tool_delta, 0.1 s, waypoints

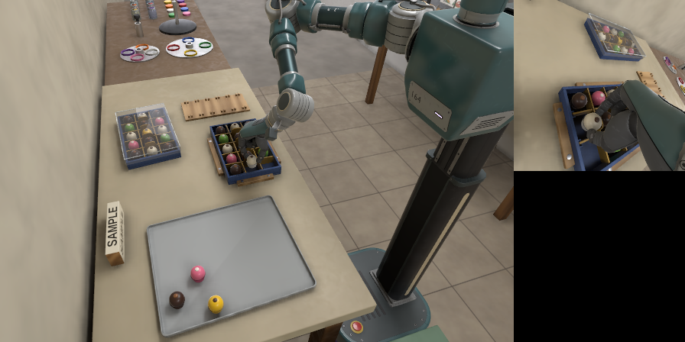R -10 648 756, -3 100 0, -91 -3 42, 13, tips 15 26 125, 15 65 126, 6 44 64, -10 42 58, -22 41 52. Base. Camera 1559, 0 68 73, 100 0 0

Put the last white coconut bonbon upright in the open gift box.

R500499517500500500487t501509498i501491498m500500500r500500500l501499501 B500500499
